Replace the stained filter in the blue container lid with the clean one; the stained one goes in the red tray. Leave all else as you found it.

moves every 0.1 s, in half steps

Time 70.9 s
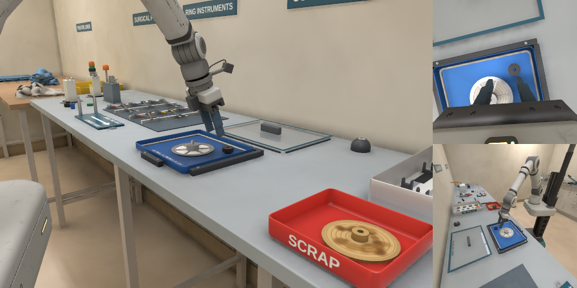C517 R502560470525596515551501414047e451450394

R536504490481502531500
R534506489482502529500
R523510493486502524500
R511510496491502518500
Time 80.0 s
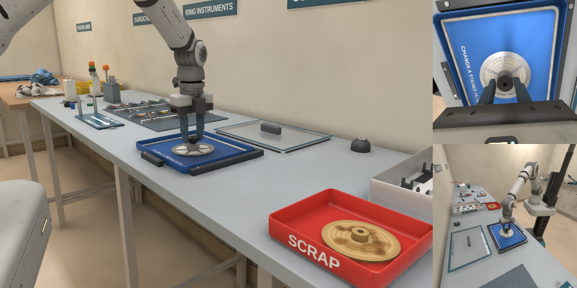C517 R484566473500600500573500568037e450459402

R498500499502386501500
R500500497502386501500
R500500500503386500500
R500500500503386500500
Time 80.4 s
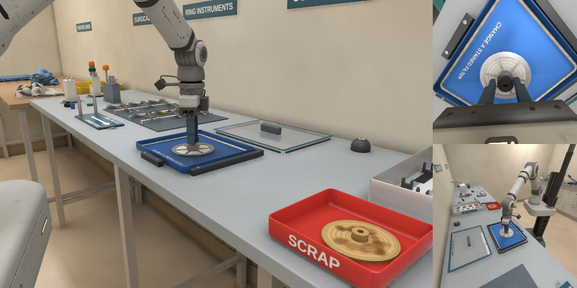C517 R484567473500600500500500600037e450459402

R500498500500386500500
R500498500500386500500
R500500500502386501500
R500500500503388500500
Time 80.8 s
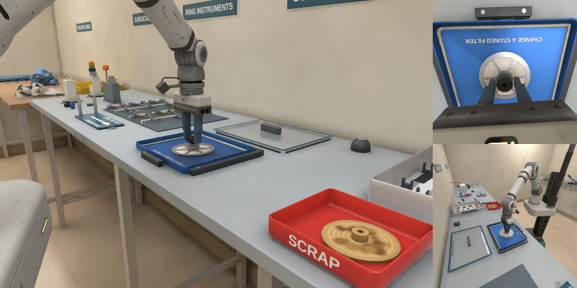C517 R484567473500600500426500568037e450459402

R500500500503388500500
R500500500501386498500
R500500500500386500500
R500498500500386500500
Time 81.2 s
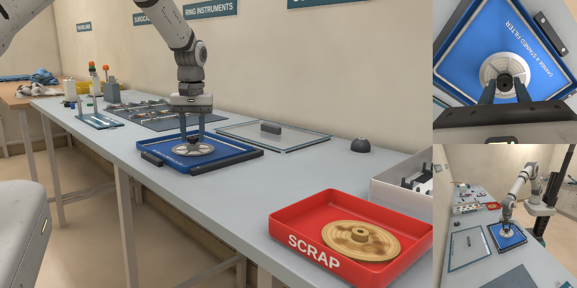C517 R484567473500600500400500493037e450459402

R500500500502386501500
R498500499503386500500
R498500499503386500500
R500498500501386498500
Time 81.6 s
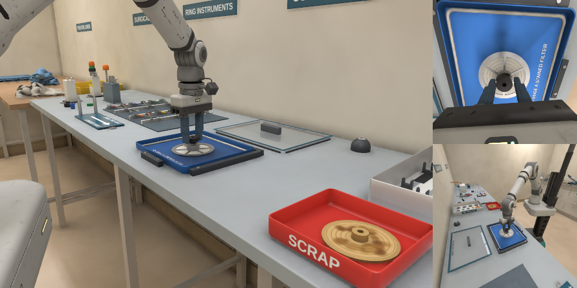C517 R484567473500600500438500422037e450459402

R500500500500386500500
R500500500502386501500
R500500500502388501500
R500498500503388500500
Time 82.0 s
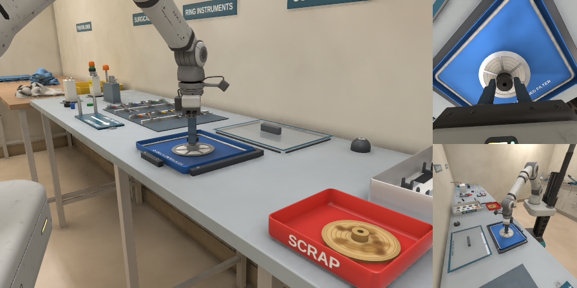C517 R484567473500600500515500401037e450459402

R500500500503394500500
R500500500500430500500
hold
R500500500500496500500
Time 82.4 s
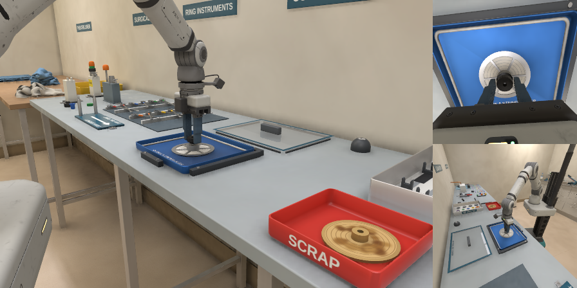C517 R484567473500600499561500421037e450459402

R500498500500500500463
hold
hold
hold
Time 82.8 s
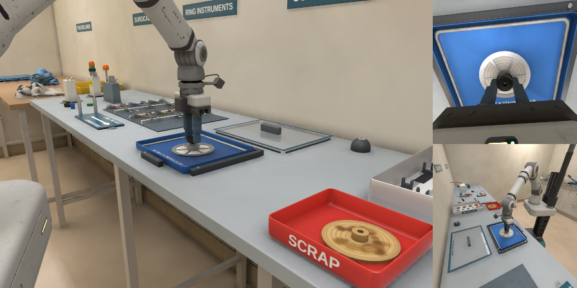C517 R484566473500600499561499421030e450459402

hold
hold
R498500499500546500500
R498500499500592500500
R498500499500612500500
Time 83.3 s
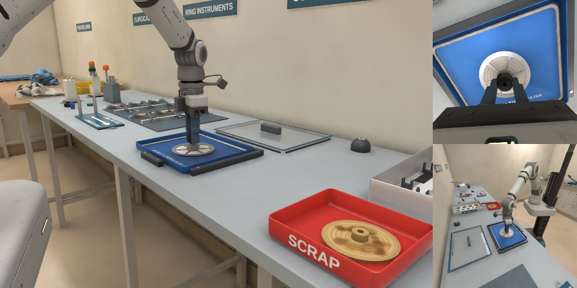C517 R484566473500600500534500406030e450459402

R498500499498614499500
R498500499497614500500
R498500499497614500500
R498500499497614500500
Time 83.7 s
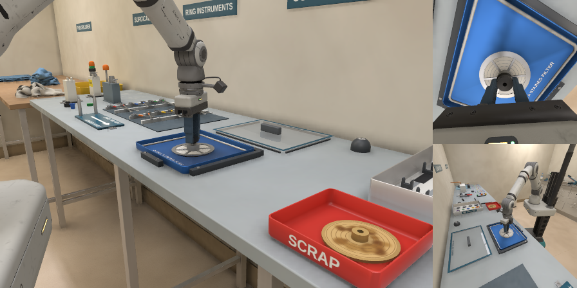C517 R484566473500600501454501411030e450458402

R498500499497614500500
R498500499496614502500
R498500499496614502500
R498500499498614503500
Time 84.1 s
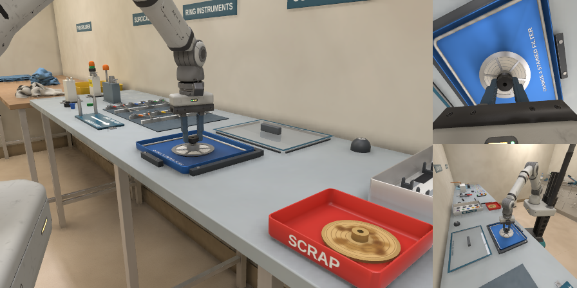C517 R485567473501600500404501473030e450458402

R498500499498614503500
R498500499498614503500
R498500499498614503500
R498500499499614502500
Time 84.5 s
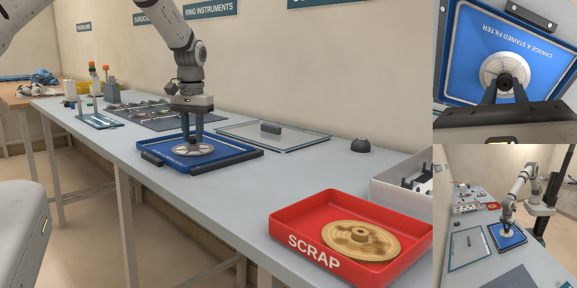C517 R485567473501600500415501552030e450459402

R498500499499614502500
R498500499499614502500
R498500499499614502500
R498500499499614502500
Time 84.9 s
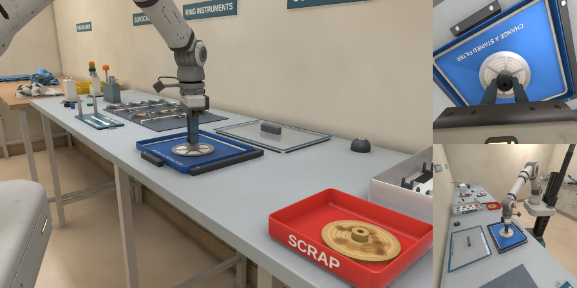C517 R485567473501600500480500598030e450459402

R498500499499614502500
R498500499499614502500
R498500499499614502500
R498500499498614503500
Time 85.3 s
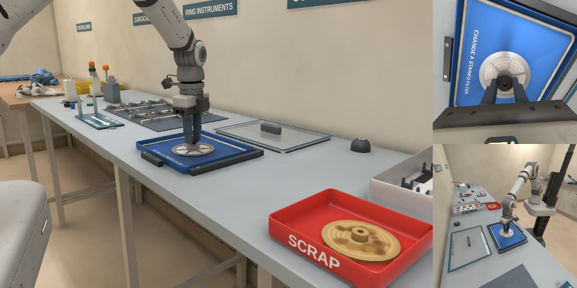C517 R485567473501600501558499581030e450458402

R498500499498614503500
R498500499498614503500
R498500499498606503510
R498500499498568503507
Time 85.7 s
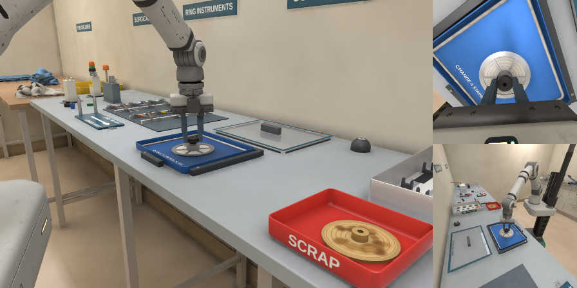C517 R485567473501600501599499515030e450458402

hold
R500500500499504502500
R500500500500494500500
R500500500502454501500
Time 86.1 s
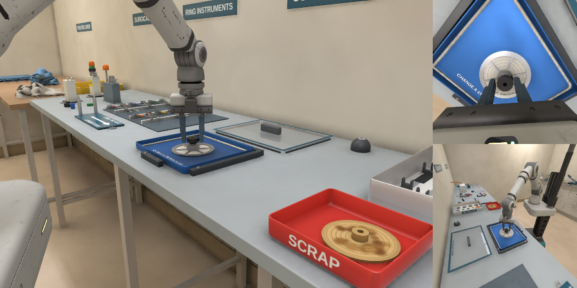C517 R484567473500600500600500504037e450459402

R500500500502412501500
R500500500502390501500
R500498500501388498500
R500498500501386498500
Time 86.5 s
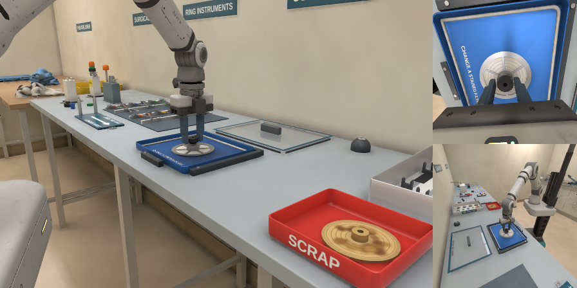C517 R484567473500600500573500568037e450459402

R500498500502386501500
R500500500502386501500
R500500500502386501500
R500500500501386498500
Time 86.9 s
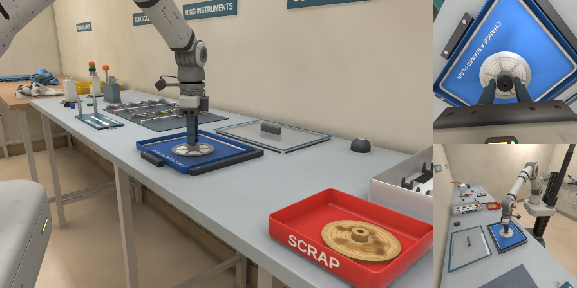C517 R484567473500600500500500600037e450459402

R500500500501386498500
R500500500502386501500
R500498500502386501500
R500500500502388501500
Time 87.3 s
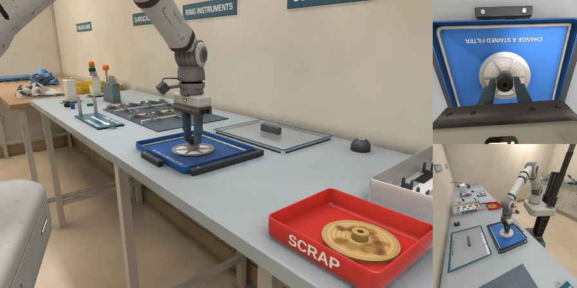C517 R484567473500600500426500568037e450459402

R498500499501388498500
R500500500501386498500
R500498500502386501500
R500500500502386501500
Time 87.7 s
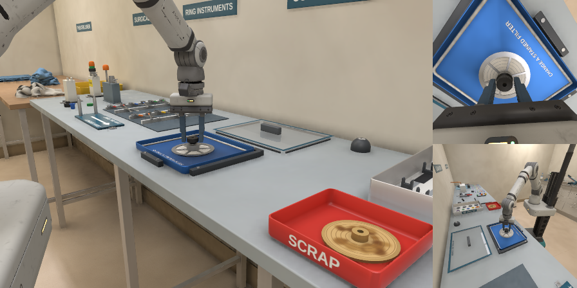C517 R484567473500600500400500493037e450459402

R500500500503386500500
R500500500501386498500
R500498500501386498500
R500500500500386500500
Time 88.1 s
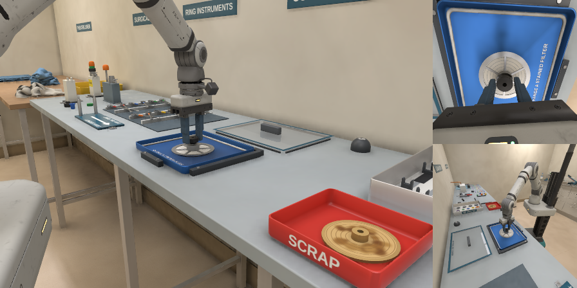C517 R484567473500600500438500422037e450459402

R498500499502386501500
R500500500502386501500
R500498500503388500500
R500500500503388500500
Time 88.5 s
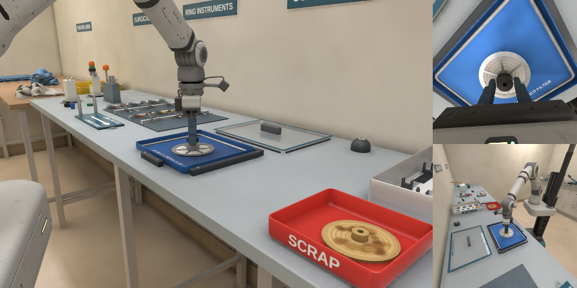C517 R484567473500600500515500401037e450459402

R500500500503394500500
R500500500500432500500
R500498500500472500500
hold
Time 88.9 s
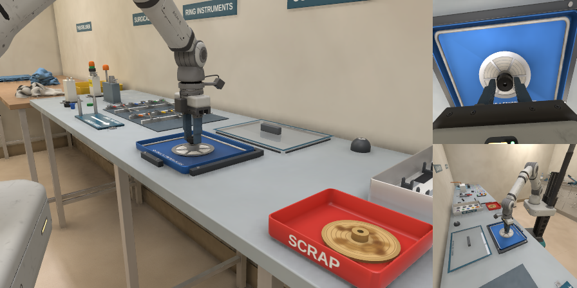C517 R484567473500600500561500421037e450459402

R500500500500500500463
hold
hold
hold
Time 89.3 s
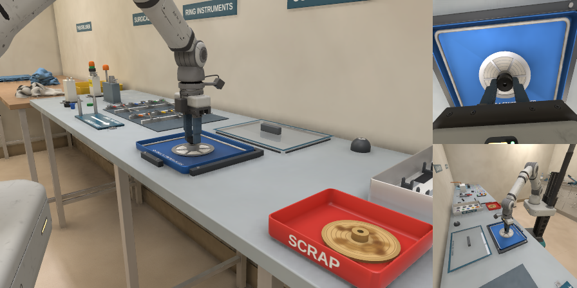C517 R484567473500600500561500421031e450459402

hold
hold
R500500500500546500500
R500500500500592500500
R500500500498612499500
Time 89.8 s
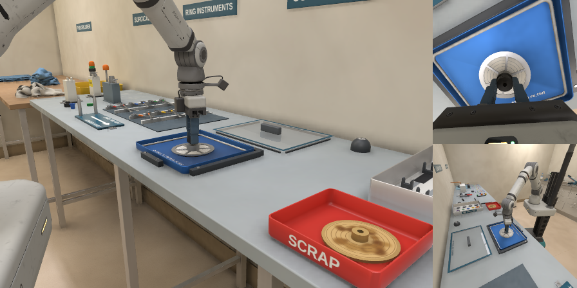C517 R484567473500600500524500403031e450459402

R500500500497614500500
R498500499497614500500
R498500499497614500500
R498500499497614500500
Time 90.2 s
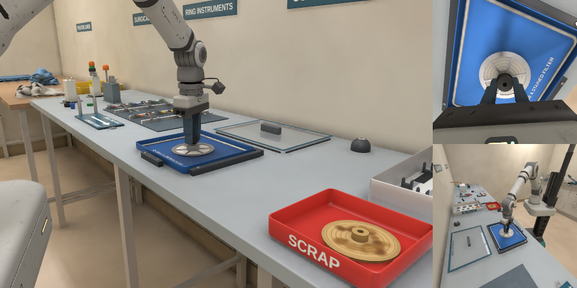C517 R484567473501600501445501416031e450458402

R498500499496614502500
R498500499496614502500
R498500499496614502500
R498500499498614503500
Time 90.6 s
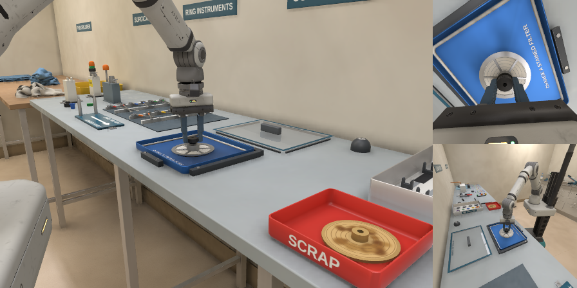C517 R484567473501600501401501483031e450458402

R498500499498614503500
R498500499498614503500
R498500499498614503500
R498500499499614504500
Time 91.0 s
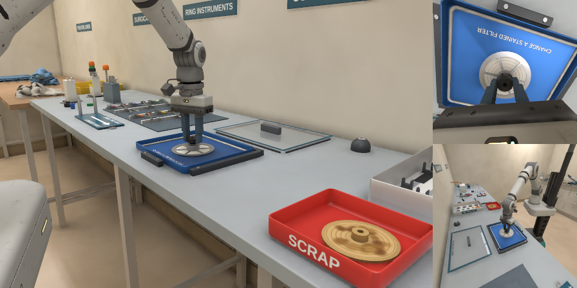C517 R485567473501600500420501561031e450459402

R498500499499614504500
R498500499499614504500
R498500499500614503500
R498500499499614502500
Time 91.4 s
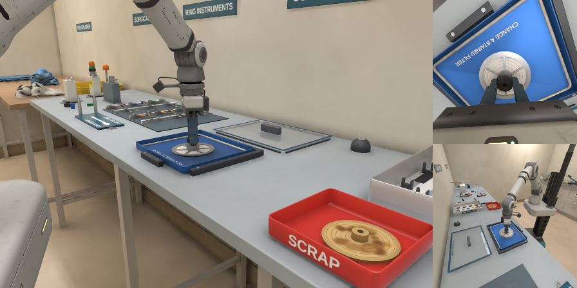C517 R485567473501600500490500600031e450459402

R498500499499614502500
R498500499499614502500
R498500499499614502500
R498500499499614502500
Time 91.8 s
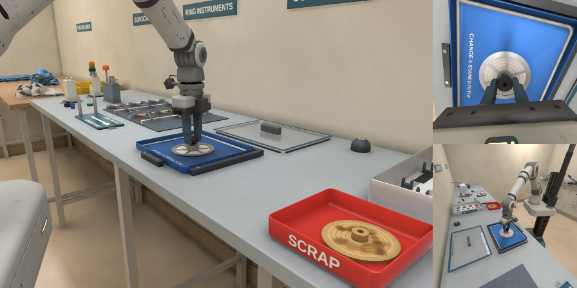C517 R485567473501600501566499575031e450459402

R498500499499614502500
R498500499498614503500
R498500499498606503510
R498500499498568503506
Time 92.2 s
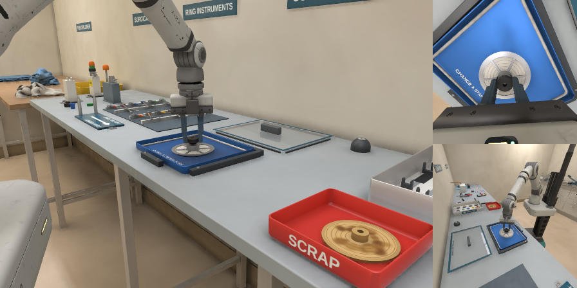C517 R484567473501600501600499508031e450458402

hold
R500500500499504502500
R500498500500492500500
R500498500500454500500
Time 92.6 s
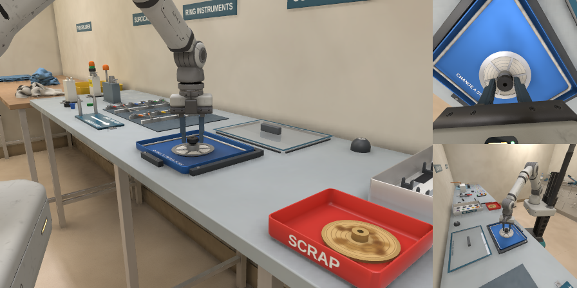C517 R484567473501600500600499508037e450459402

R500498500502414501500
R500500500502392501500
R500500500500386500500
R500500500500386500500
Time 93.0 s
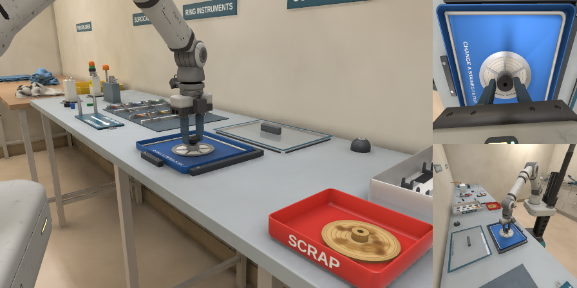C517 R484567473500600500566500575037e450459402

R500500500502386501500
R500500500502386501500
R500498500503386500500
R500498500503386500500
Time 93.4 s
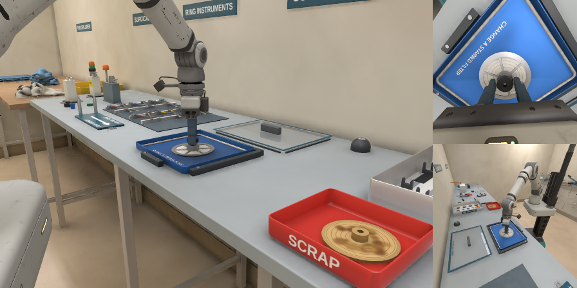C517 R484567473500600500489500599037e450459402

R500498500503386500500
R500500500500386500500
R500500500500386500500
R500500500500386500500
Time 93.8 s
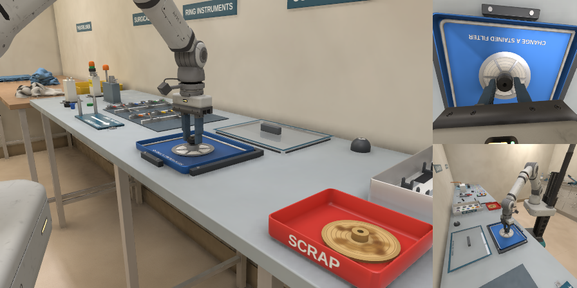C517 R484567473500600500420500560037e450459402

R500500500503386500500
R498500499503386500500
R498500499502388501500
R500500500500388500500
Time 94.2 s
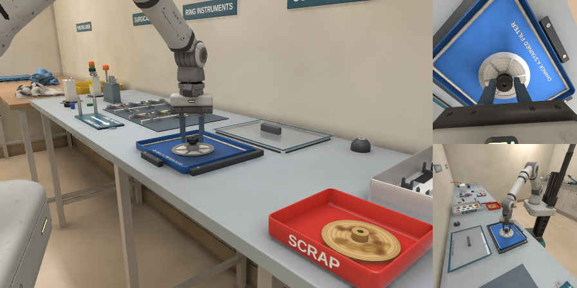C517 R484567473499600500402499483037e450459402

R500500500501386498500
R500498500503386500500
R500498500502386501500
R500500500500386500500
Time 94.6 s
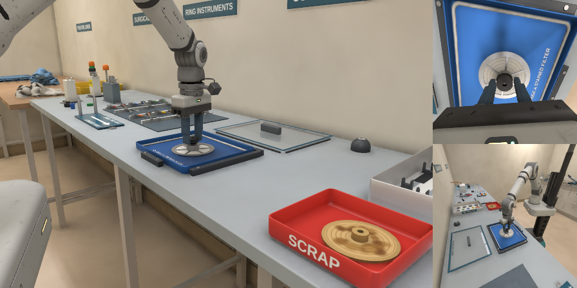C517 R484567473500600500446500416037e450459402

R500500500501386498500
R500498500503386500500
R500500500502386501500
R500500500502386501500
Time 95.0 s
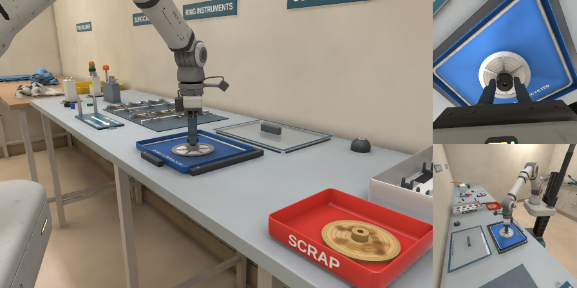C517 R484567473500600500525500403037e450459402

R500500500502394501500
R501498498501432498500
R500500500501474498500
hold
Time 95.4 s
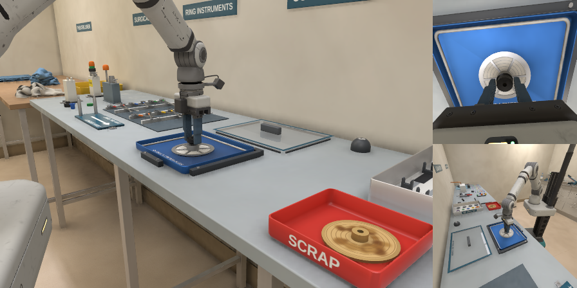C517 R484567473500600500561500421037e450459402

R498500499500500500463
hold
hold
hold
